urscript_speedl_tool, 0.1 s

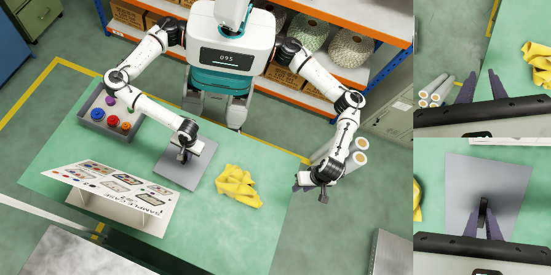R 6 1141 432, 0 100 0, -89 0 45, 18. L 466 1079 280, 0 100 0, -100 0 -3, 34. Base. Camera 1171, 7 91 42, 100 -8 0

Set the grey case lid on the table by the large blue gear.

speedl(in_tool([0.002, 0.005, -0.168, 0.00, -0.01, 0.04]), a=5) # right
rq_move(255) # right
speedl(in_tool([0.000, 0.000, 0.000, 0.00, 0.00, 0.00]), a=5) # left
rq_move(187) # left
set_base([0.000, 0.000, 0.00])
